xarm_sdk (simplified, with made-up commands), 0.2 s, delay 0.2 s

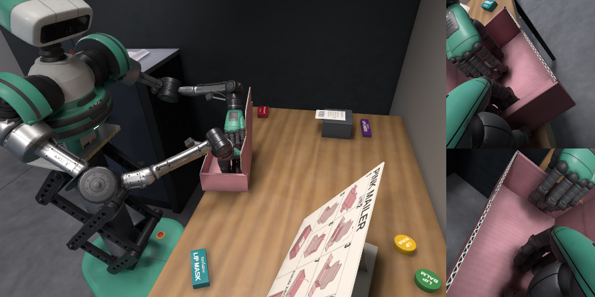R 523 48 19, 0 -6 -100, 5 100 -6, 32, tips 15 23 124, 21 71 125, 4 70 125, -12 71 122, -27 72 109. L 499 215 32, -1 2 -100, -11 99 2, 10, tips 14 -42 123, 21 -67 125, 4 -67 124, -13 -70 122, -27 -73 109. Base. Camera 752 -673 649, -26 78 -57, 96 25 -9
right.set_servo_cartesian([523.1, 48.4, 18.6, -176.8, 0.1, 177.1])
right.set_gripper_position(281)
right.move_thumb(15.1, 23.3, 124.3)
right.move_index(20.8, 70.5, 125.2)
right.move_middle(4.4, 69.6, 125.4)
right.move_ring(-12.5, 70.5, 121.8)
right.move_little(-27.5, 72.2, 109.1)
left.set_servo_cartesian([498.9, 215.4, 31.9, 178.6, -0.1, -173.5])
left.set_gripper_position(89)
left.move_thumb(14.3, -42.2, 123.4)
left.move_index(21.1, -67.1, 124.6)
left.move_middle(3.9, -67.3, 123.8)
left.move_ring(-12.6, -70.1, 121.7)
left.move_little(-27.5, -72.8, 109.2)
base.move(0.0, 0.0, 0.0)

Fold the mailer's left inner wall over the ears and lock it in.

right.set_servo_cartesian([522.0, 43.9, -1.8, -174.6, -0.1, 177.1])
right.set_gripper_position(367)
right.move_thumb(15.5, 24.0, 124.3)
right.move_index(21.8, 88.5, 127.2)
right.move_middle(3.4, 71.9, 125.4)
right.move_ring(-12.4, 69.9, 122.0)
right.move_little(-27.6, 72.2, 109.1)
left.set_servo_cartesian([496.2, 228.4, 88.0, 179.7, -0.4, -173.8])
left.set_gripper_position(269)
left.move_thumb(15.2, -24.5, 123.3)
left.move_index(21.1, -70.6, 124.9)
left.move_middle(3.8, -70.1, 124.7)
left.move_ring(-12.5, -71.4, 121.6)
left.move_little(-27.5, -73.0, 108.6)
